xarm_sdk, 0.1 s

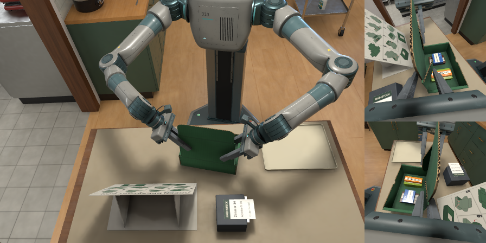R 700 -3 171, -2 64 -77, 100 3 0, 10. L 696 147 168, 2 -64 -77, -100 -2 0, 50. Base. Camera 1316 251 1138, -58 -25 -77, -28 96 -10
right.set_servo_cartesian([700.3, -2.6, 170.6, 180.0, -40.0, 91.8])
right.set_gripper_position(64)
left.set_servo_cartesian([696.3, 147.1, 168.0, -179.8, -39.9, -88.8])
left.set_gripper_position(330)
base.move(0.0, 0.0, 0.0)

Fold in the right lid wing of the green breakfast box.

right.set_servo_cartesian([701.0, -3.2, 170.5, 180.1, -40.0, 91.2])
right.set_gripper_position(32)
left.set_servo_cartesian([696.6, 147.2, 168.0, -179.8, -39.9, -88.6])
left.set_gripper_position(329)
